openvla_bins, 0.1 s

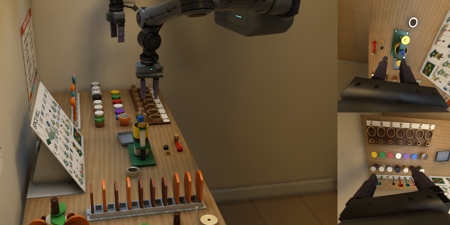R -240 -353 2123, -1 92 40, 41 37 -83, 94. L -72 -66 1686, -1 92 40, -98 6 -18, 35. Base. Camera 868, 1 -92 -40

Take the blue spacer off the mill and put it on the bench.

128 128 128 128 128 128 255 121 135 129 128 128 128 95 128 128 128
